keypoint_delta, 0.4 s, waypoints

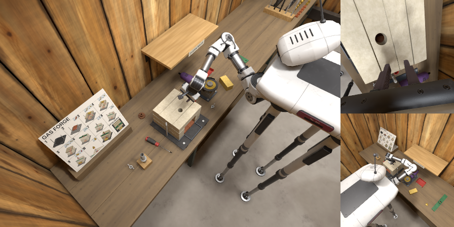R 82 1023 757, -22 94 26, -73 -34 60, 32. Base. Camera 1252, -1 85 53, 100 1 0

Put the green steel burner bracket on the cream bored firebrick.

R500523647420478481468496442 B500500500
